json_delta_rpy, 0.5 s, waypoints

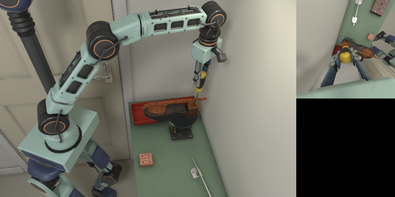R 499 342 1196, 3 0 -100, -45 -89 -1, 32. Base. Camera 542 -382 1891, -22 61 -76, 94 34 0

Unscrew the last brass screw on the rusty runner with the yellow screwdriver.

{"arm": {"position": {"x": 1.9, "y": 0.7, "z": 0.0}, "rotation": {"roll": 1.2, "pitch": 0.7, "yaw": -49.1}, "grip": 0.00}, "base": {"forward": -0.1, "left": -0.2, "turn_left": 0.0}}
